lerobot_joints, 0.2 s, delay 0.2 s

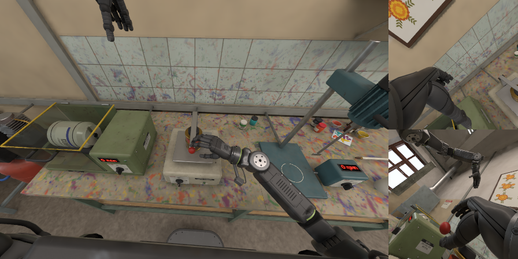R joints 9 36 -31 122 114 -32 -70, 392 7 282, 21 84 -50, 14 48 87, 58, tips 12 4 105, 18 75 106, 3 75 105, -10 75 102, -23 74 92. L joints -20 142 50 93 116 -73 41, 502 204 616, 0 0 -100, -100 0 0, 81, tips 13 10 103, 18 -89 104, 3 -90 105, -11 -90 102, -24 -88 86. Torso joints 872. Camera 132 5 690, 66 4 -75, 6 -100 0
{"right_j1.pos": 8.5, "right_j2.pos": 35.6, "right_j3.pos": -31.4, "right_j4.pos": 121.6, "right_j5.pos": 113.8, "right_j6.pos": -32.2, "right_j7.pos": -70.4, "right_grip.pos": 72, "right_thumb_x.pos": 12.3, "right_thumb_y.pos": 4.4, "right_thumb_z.pos": 104.6, "right_index_x.pos": 17.7, "right_index_y.pos": 74.8, "right_index_z.pos": 105.6, "right_middle_x.pos": 3.2, "right_middle_y.pos": 75.0, "right_middle_z.pos": 105.4, "right_ring_x.pos": -10.5, "right_ring_y.pos": 74.9, "right_ring_z.pos": 102.2, "right_little_x.pos": -23.0, "right_little_y.pos": 74.5, "right_little_z.pos": 91.7, "left_j1.pos": -19.9, "left_j2.pos": 141.8, "left_j3.pos": 50.1, "left_j4.pos": 92.7, "left_j5.pos": 115.8, "left_j6.pos": -72.6, "left_j7.pos": 41.5, "left_grip.pos": 100, "left_thumb_x.pos": 12.6, "left_thumb_y.pos": 10.3, "left_thumb_z.pos": 103.3, "left_index_x.pos": 17.8, "left_index_y.pos": -89.0, "left_index_z.pos": 104.3, "left_middle_x.pos": 3.3, "left_middle_y.pos": -89.5, "left_middle_z.pos": 105.3, "left_ring_x.pos": -10.6, "left_ring_y.pos": -90.1, "left_ring_z.pos": 102.1, "left_little_x.pos": -23.7, "left_little_y.pos": -87.9, "left_little_z.pos": 85.7, "t1.pos": 872.3}

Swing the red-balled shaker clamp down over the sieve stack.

{"right_j1.pos": 8.8, "right_j2.pos": 47.2, "right_j3.pos": -22.6, "right_j4.pos": 131.4, "right_j5.pos": 120.4, "right_j6.pos": -31.1, "right_j7.pos": -61.9, "right_grip.pos": 90, "right_thumb_x.pos": 12.3, "right_thumb_y.pos": -3.7, "right_thumb_z.pos": 104.6, "right_index_x.pos": 17.7, "right_index_y.pos": 81.1, "right_index_z.pos": 105.6, "right_middle_x.pos": 3.2, "right_middle_y.pos": 82.3, "right_middle_z.pos": 105.2, "right_ring_x.pos": -10.4, "right_ring_y.pos": 82.1, "right_ring_z.pos": 102.2, "right_little_x.pos": -23.1, "right_little_y.pos": 81.4, "right_little_z.pos": 89.4, "left_j1.pos": -19.9, "left_j2.pos": 141.8, "left_j3.pos": 50.0, "left_j4.pos": 92.7, "left_j5.pos": 115.8, "left_j6.pos": -72.5, "left_j7.pos": 41.5, "left_grip.pos": 100, "left_thumb_x.pos": 12.6, "left_thumb_y.pos": 10.3, "left_thumb_z.pos": 103.3, "left_index_x.pos": 17.8, "left_index_y.pos": -89.0, "left_index_z.pos": 104.3, "left_middle_x.pos": 3.3, "left_middle_y.pos": -89.5, "left_middle_z.pos": 105.3, "left_ring_x.pos": -10.6, "left_ring_y.pos": -90.1, "left_ring_z.pos": 102.1, "left_little_x.pos": -23.7, "left_little_y.pos": -87.9, "left_little_z.pos": 85.7, "t1.pos": 872.4}
